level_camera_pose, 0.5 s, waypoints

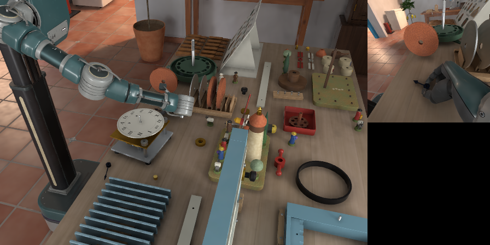R -100 808 1107, -61 75 26, 40 0 92, 5, tips 17 33 124, 16 62 126, 7 44 65, -10 41 57, -22 40 52. Base. Camera 1622, -1 62 79, 100 2 0
R475702527439575526540500592005t500500500i500500500m500500500r500500500l500500500 B500500500

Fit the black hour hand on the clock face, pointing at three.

R475703527445579529533489594013t500494500i500505500m500500501r500500501l501499501 B499500500
